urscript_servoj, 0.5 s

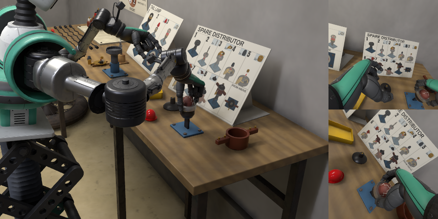R joints 90 70 -82 117 73 -59 24, 506 -210 96, 0 -3 -100, 89 45 -1, 51, tips 16 14 124, 24 79 125, 6 80 125, -10 43 56, -22 42 51. L joints 48 30 -32 133 31 -87 93, 486 22 218, 25 -71 -66, -94 -33 0, 49, tips 15 -3 125, 15 -91 125, 6 -43 74, -10 -40 66, -22 -39 60. Torso joints 235. Base. Camera -123 -1239 646, 42 80 -43, 89 -46 1
servoj([1.5743, 1.2212, -1.4341, 2.0448, 1.2757, -1.0219, 0.4162]) # right
rq_move(120) # right
set_thumb([0.016, 0.014, 0.124]) # right
set_index([0.024, 0.079, 0.125]) # right
set_middle([0.006, 0.080, 0.125]) # right
set_ring([-0.010, 0.043, 0.056]) # right
set_little([-0.022, 0.042, 0.051]) # right
servoj([0.8358, 0.5301, -0.5593, 2.3222, 0.5476, -1.5266, 1.6293]) # left
rq_move(126) # left
set_thumb([0.015, -0.003, 0.125]) # left
set_index([0.015, -0.091, 0.125]) # left
set_middle([0.006, -0.043, 0.074]) # left
set_ring([-0.010, -0.040, 0.066]) # left
set_little([-0.022, -0.039, 0.060]) # left
set_torso([0.235])
set_base([0.000, 0.000, 0.0000])

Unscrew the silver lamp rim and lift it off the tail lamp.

servoj([1.5306, 1.0538, -1.3534, 1.6148, 1.9911, -1.2488, -0.9628]) # right
rq_move(160) # right
set_thumb([0.017, 0.054, 0.113]) # right
set_index([0.022, 0.058, 0.121]) # right
set_middle([0.006, 0.062, 0.120]) # right
servoj([0.8393, 0.5285, -0.5591, 2.3170, 0.5492, -1.5265, 1.6274]) # left
rq_move(127) # left
set_middle([0.006, -0.044, 0.074]) # left
set_ring([-0.010, -0.040, 0.067]) # left
set_little([-0.021, -0.039, 0.059]) # left
set_base([0.000, 0.000, 0.0002])
